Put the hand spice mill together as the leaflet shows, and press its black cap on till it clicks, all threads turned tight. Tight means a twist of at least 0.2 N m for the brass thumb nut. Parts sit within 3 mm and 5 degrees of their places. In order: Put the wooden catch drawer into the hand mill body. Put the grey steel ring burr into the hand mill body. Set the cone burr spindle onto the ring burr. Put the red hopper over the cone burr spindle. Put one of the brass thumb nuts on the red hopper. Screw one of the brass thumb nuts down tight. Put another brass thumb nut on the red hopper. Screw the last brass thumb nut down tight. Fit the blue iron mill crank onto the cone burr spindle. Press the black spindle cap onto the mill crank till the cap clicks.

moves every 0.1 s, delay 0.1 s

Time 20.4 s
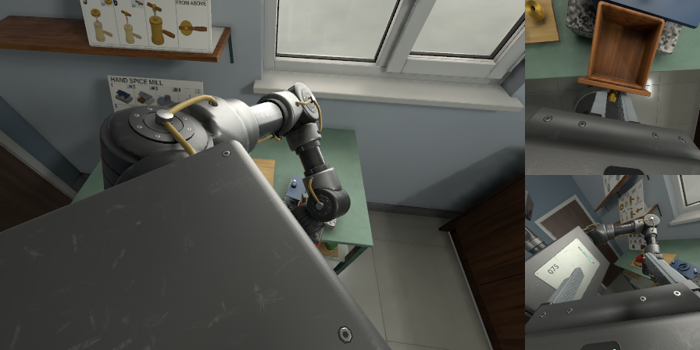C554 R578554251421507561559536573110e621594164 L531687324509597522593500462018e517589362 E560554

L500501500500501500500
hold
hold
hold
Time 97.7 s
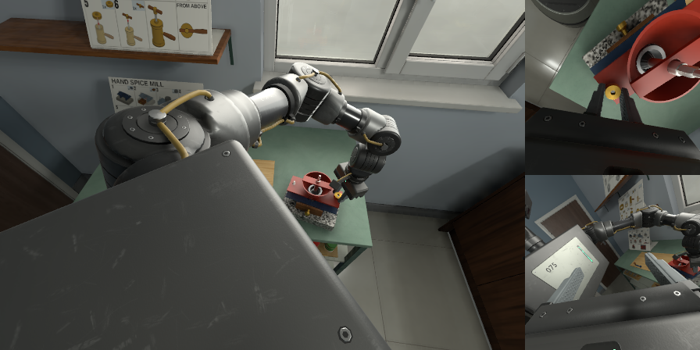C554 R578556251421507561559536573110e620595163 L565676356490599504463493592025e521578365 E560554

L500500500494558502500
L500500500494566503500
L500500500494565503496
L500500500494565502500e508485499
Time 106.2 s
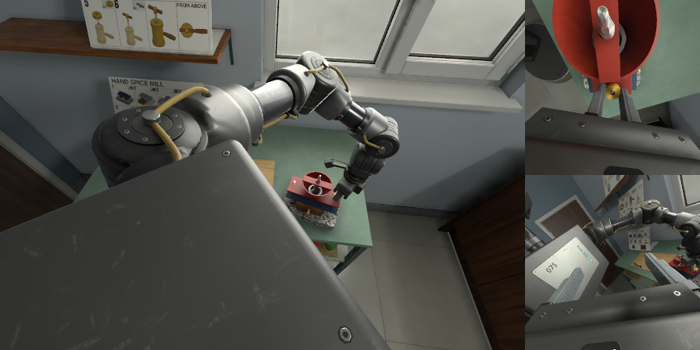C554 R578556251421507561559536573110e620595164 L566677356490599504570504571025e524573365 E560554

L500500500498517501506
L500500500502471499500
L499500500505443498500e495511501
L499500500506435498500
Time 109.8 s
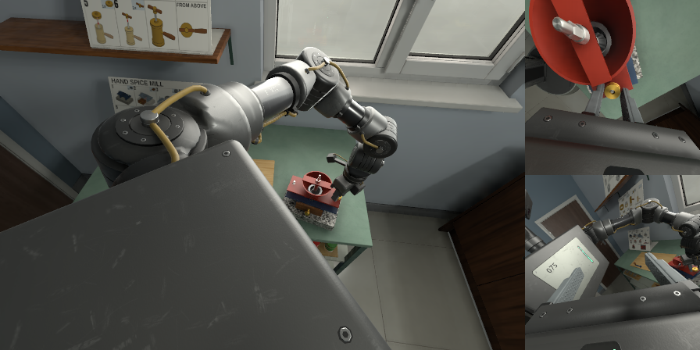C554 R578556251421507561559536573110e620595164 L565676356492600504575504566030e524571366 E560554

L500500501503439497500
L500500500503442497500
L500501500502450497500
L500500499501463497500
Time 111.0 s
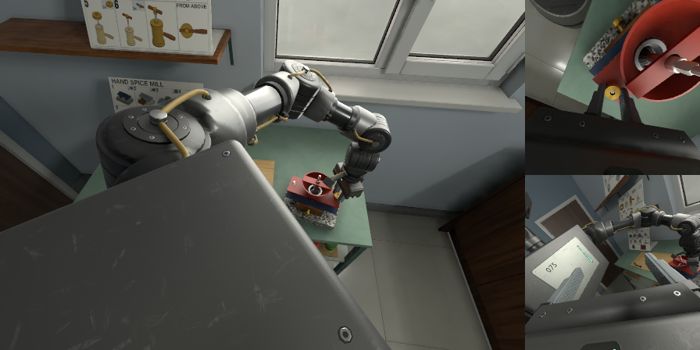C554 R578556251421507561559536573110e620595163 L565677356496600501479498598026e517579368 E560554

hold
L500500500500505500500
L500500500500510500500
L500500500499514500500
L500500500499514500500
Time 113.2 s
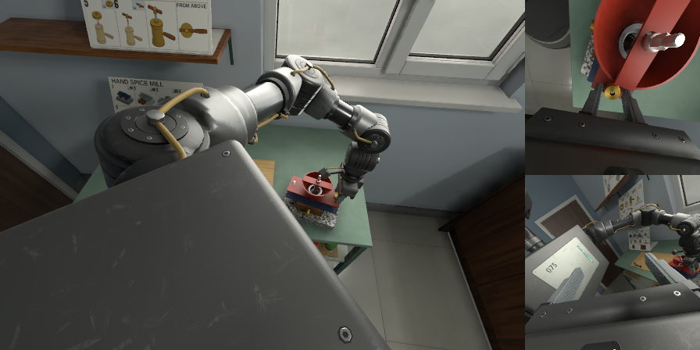C554 R578556251421507561559536573110e620595163 L565677356497600501518500598035e518576368 E560554

hold
L500496500
L500490500
L501480500
L501471500
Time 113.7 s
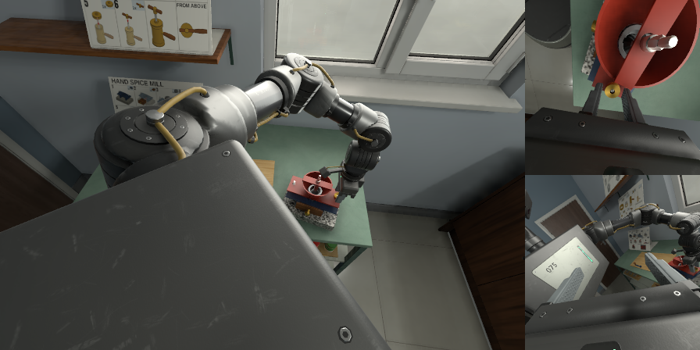C554 R578556251421507561559536573110e620595163 L565674356497600501517499599035e517575368 E560554

L499464499501501499500
L494462500502502498500
L485465501505507495500e480474516
L477470502508512493503e474471518
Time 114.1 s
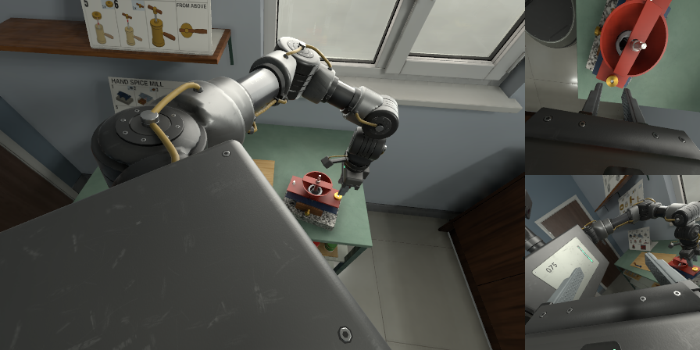C554 R578556251421507561559536573110e620595163 L564661356499600503519497598035e514569372 E560554

L468477502510518491500e467475518
L464481502512521491506e463483517
L461487501512523493500e462493514
L460493501511524496509e464497511
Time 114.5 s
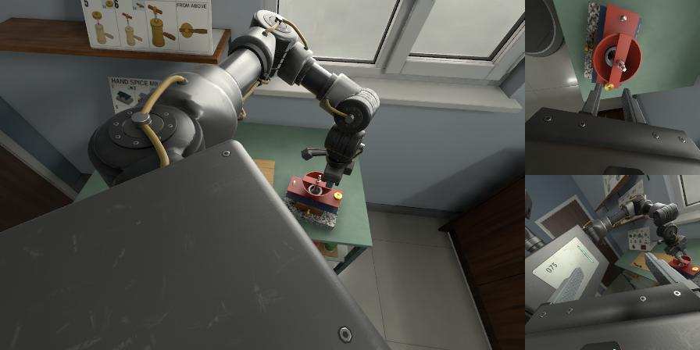C554 R578556251421507560559536573110e620595163 L552652356513598516541480589035e502559379 E560554

L458503500510524501500
L457512500509524505500
L455522500508525508500
L454528500508525509500
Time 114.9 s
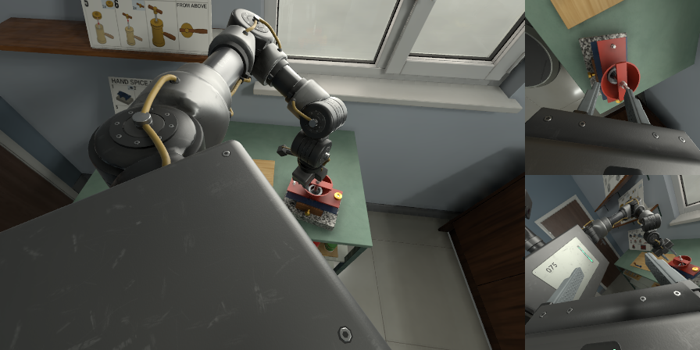C554 R578556251421507561559536573110e620595163 L536654356518595524568470567044e490560382 E560554

L453533500507524509500
L454535500507524509500
L453536501507524510500
L454536500507524512500e474520498
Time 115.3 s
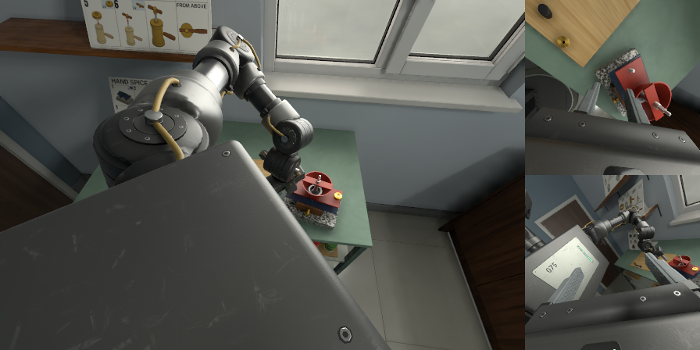C554 R578556251421507561559536573110e620595163 L518667356515595528589475539044e479568382 E560554

L453538500507524513500e479518496
L453538499506523514500e482518495
L456537500505520513500
L460535500505517511500
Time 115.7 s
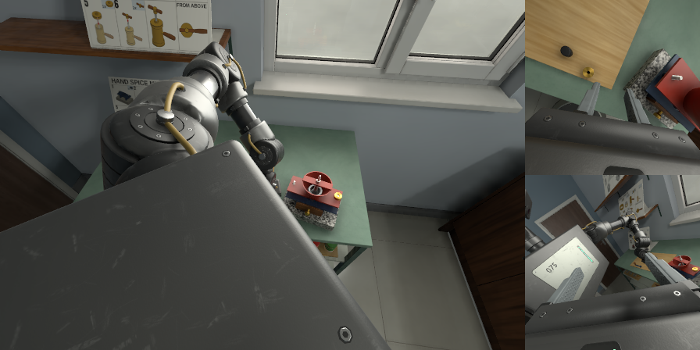C554 R578556251421507561559536573110e620595163 L500681356507594533599490507044e470576381 E560554

L470529502503512507500e476516493
L481522502502507504500e481512495
L491514503
L498508502
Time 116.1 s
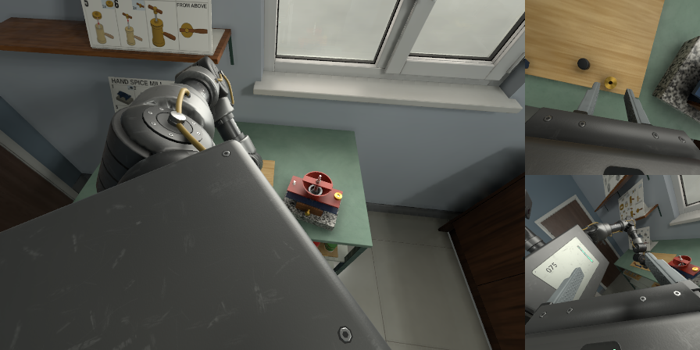C554 R578556251421507561559536573110e621595163 L489692357503593536600500493044e463582378 E560554

L501504501
hold
hold
hold
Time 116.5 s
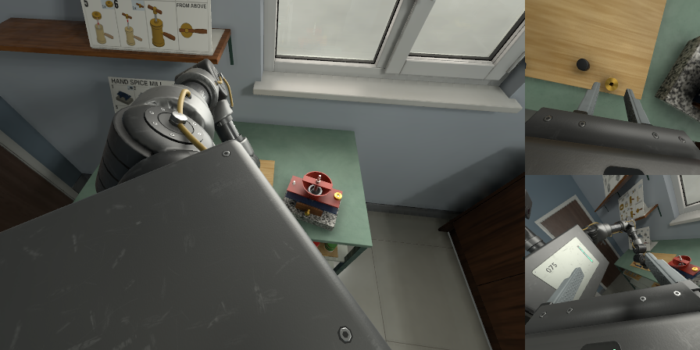C554 R578556251421507561559536573110e620595163 L489694357503593536600500493044e462583378 E560554

L500504501
L500509502
L500515504
L500518505
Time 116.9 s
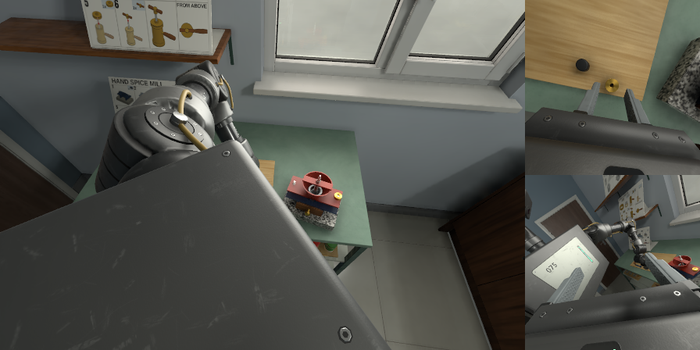C554 R578556251421507561559536573110e620595163 L489696358503593536600500493044e462584378 E560554

L500516505
L500510503
L500504501
hold
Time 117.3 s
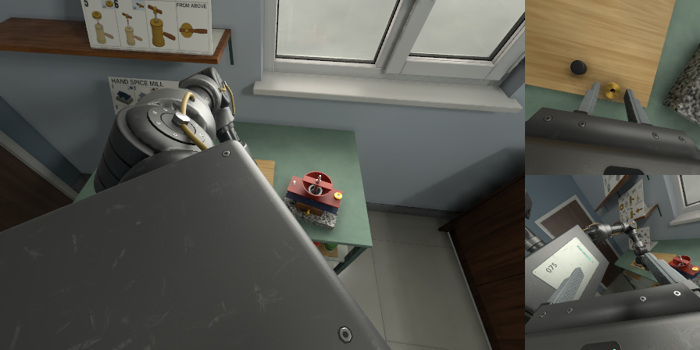C554 R578556251421507561559536573110e620595163 L489701359503593536600500493044e463587376 E560554

hold
L500500500500500500469
hold
hold
hold
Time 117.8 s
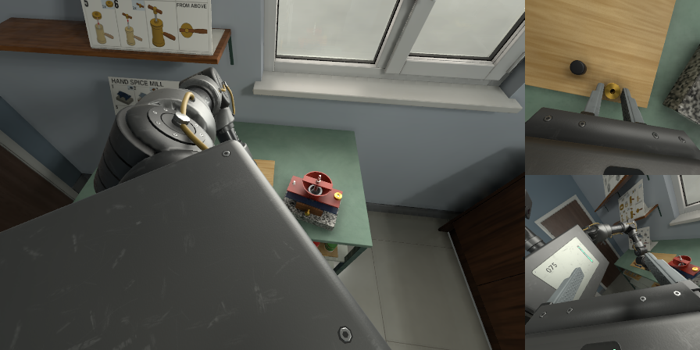C554 R578556251421507561559536573110e620595163 L489702359503593536600500493026e463587376 E560554

hold
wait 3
L500495500
L501490500
L502480501500501500500
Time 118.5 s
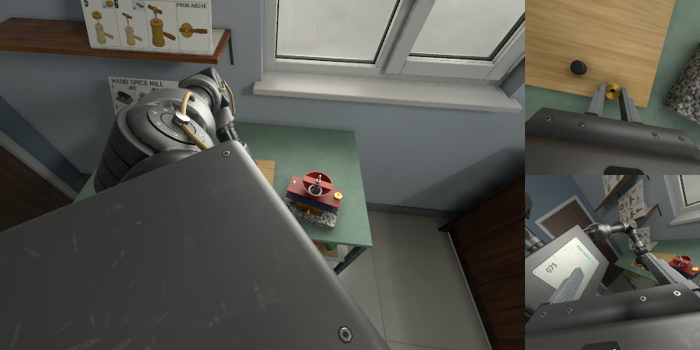C554 R578556251421507561559536573110e620595163 L489701359503593536600500492025e463587376 E560554

L505472502500504501500
L511465503500510501500
L518464506500517500500
L525465507500523500500e490472508
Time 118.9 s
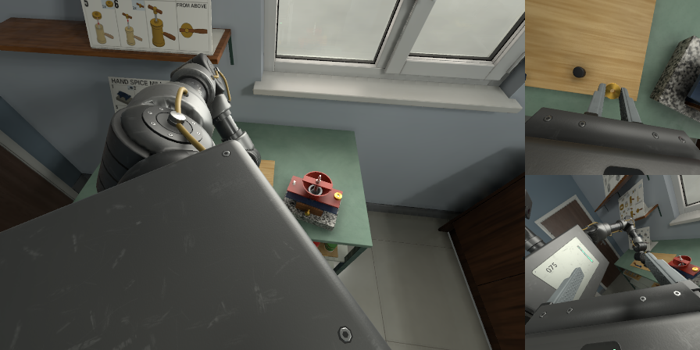C554 R578556251421507561559536573110e620595163 L492689360506593535599500484025e460581379 E560554

L528467508500526500500
L529467508500528500500
L528468508500528500500
L528469507500528499500
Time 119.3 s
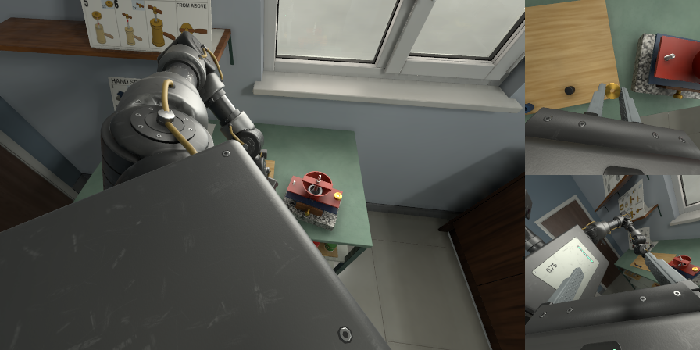C554 R578556251421507561559536573110e620595163 L502676363517594531587500450025e456570381 E560554

L527471507500527499500
L526473507500526499500
L525475506500525500500
L525476506500524500500
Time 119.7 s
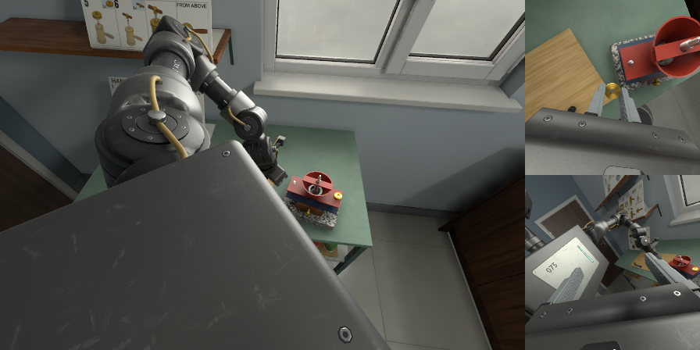C554 R578556251421507561559536573110e620595163 L513665366528593523563500423025e450563381 E560554

L523477506500524500500
L523478506500523500500
L522479505500522500500
L520485505500518500500
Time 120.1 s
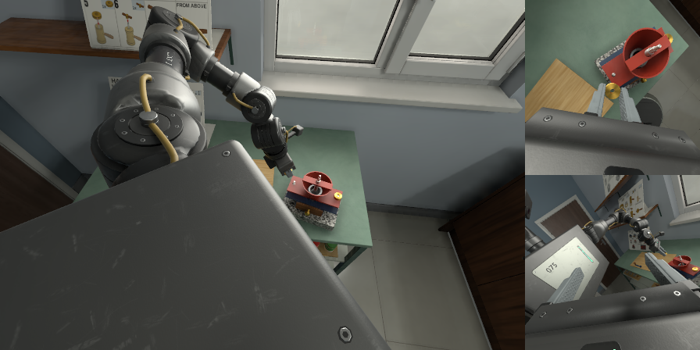C554 R578556251421507561559536573110e620595163 L522656369533593513536500407025e449559381 E560554

L518493505500514500500e511494503
L512508503500509500500
L507520502
L502529500
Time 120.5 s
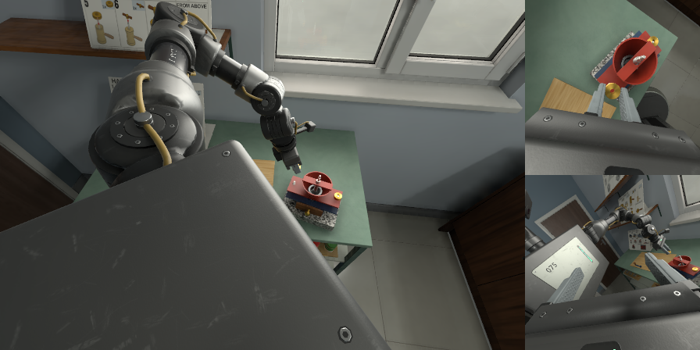C554 R578556251421507561559536573110e620595163 L528656370535594506519500402025e453557382 E560554

L500530500
L499527500
L499521500
L500514500
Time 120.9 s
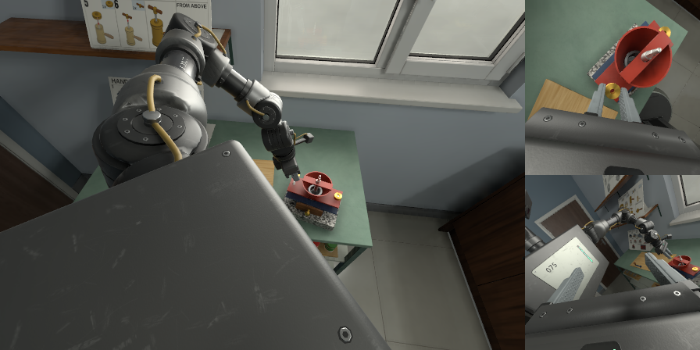C554 R578556251421507561559536573110e620595163 L528667370535593506518500402025e457562383 E560554

L500508499
hold
L500501500
hold
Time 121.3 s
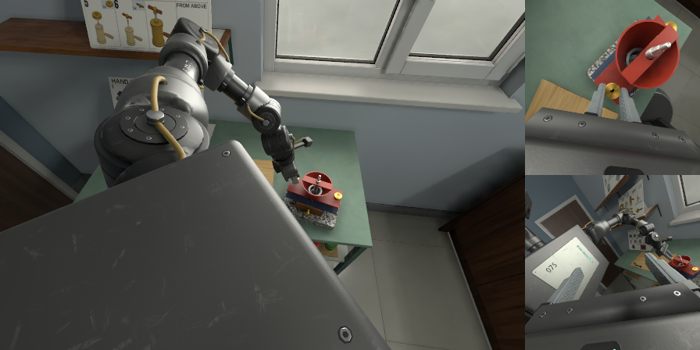C554 R578556251421507561559536573110e620595163 L528670370535593506518500402025e458564383 E560554

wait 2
L500500500500501500500
L500503501
L500505501
L500506501
L500506500
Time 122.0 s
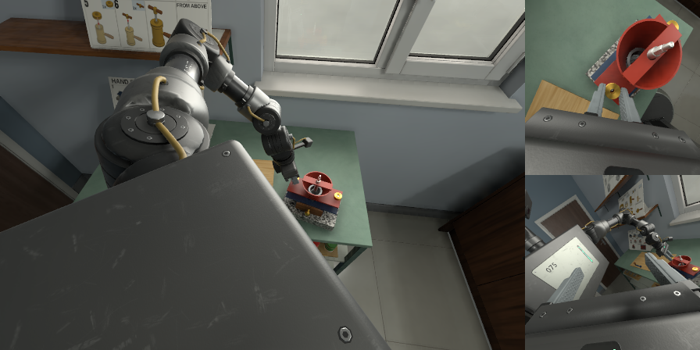C554 R578556251421507561559536573110e620595163 L529671371535593506518500402025e459565383 E560554

L500506500
L500506499
L500506500
L500506500
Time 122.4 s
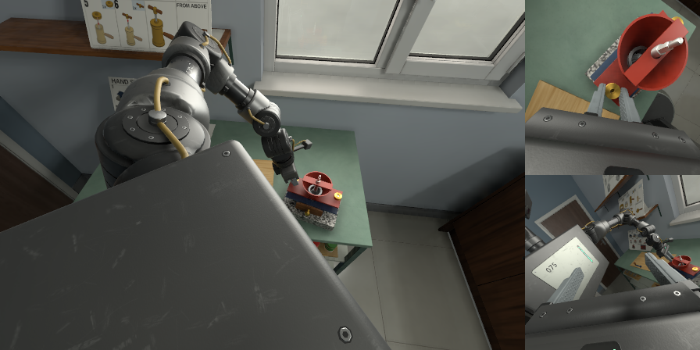C554 R578556251421507561559536573110e620595163 L529674371535593506518500402025e460566382 E560554

L500504500
hold
L500500500
hold
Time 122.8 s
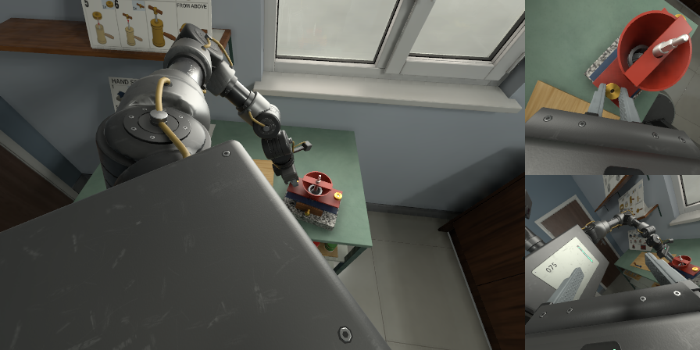C554 R578556251421507561559536573110e620595164 L529675371535593506518500402024e460567383 E560554

hold
hold
hold
hold
L500500500500500500510
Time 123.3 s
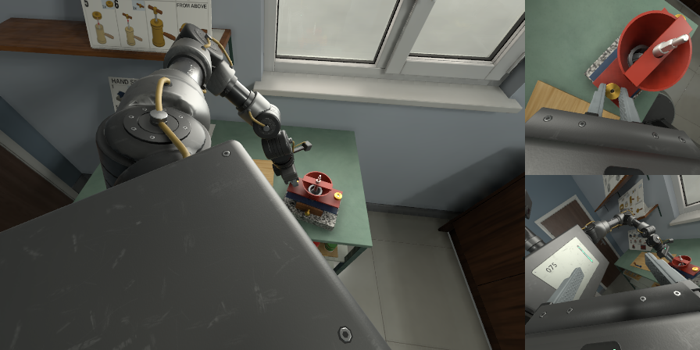C554 R578556251421507561559536573110e620595163 L529675371535593506518500402024e460567382 E560554

L499500500500500500507
hold
hold
L500500500498496504500
L500501500493487510500
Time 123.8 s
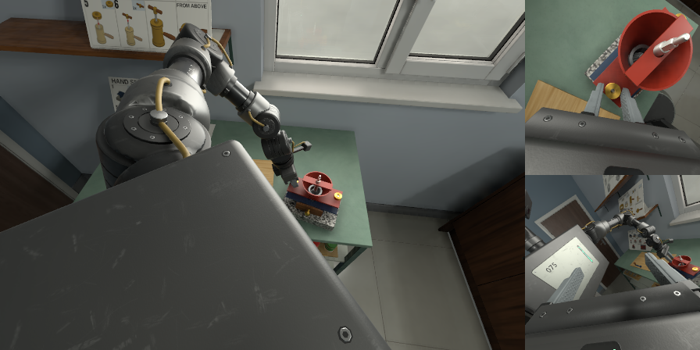C554 R578556251421507561559536573110e620595163 L528675371535593506518500402031e460567382 E560554

L501502501489481516500
L501503500488478519500
L501501500492495516490
L501500499500526509500
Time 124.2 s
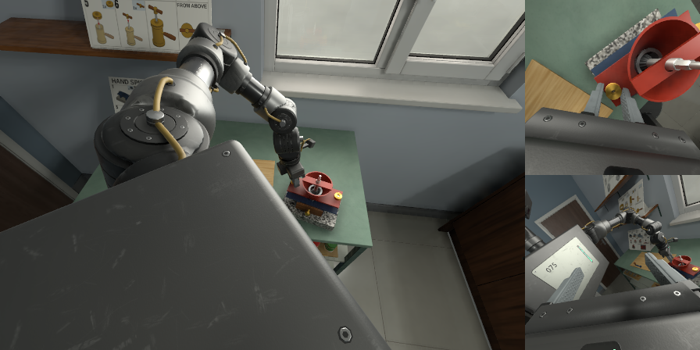C554 R578556251421507561559536573110e620595163 L528676371518598500539493408031e470567383 E560554

L499500500505552502500e513492501
L499500500506563498500
L499500500506565497500
L499500500506565497500
